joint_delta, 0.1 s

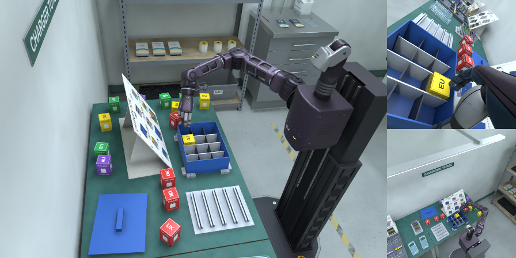R joints 99 63 -107 88 128 -59 -61, 500 -245 129, 0 3 -100, 28 96 3, 66, tips 13 0 105, 20 78 106, 5 79 105, -8 34 56, -18 33 50. Torso joints 612. Base. Camera 737 810 998, -19 -74 -65, -98 20 6

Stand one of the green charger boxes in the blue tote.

R508559497514469524560501t500500500i500500500m500500500r500500500l500500500 B500500500
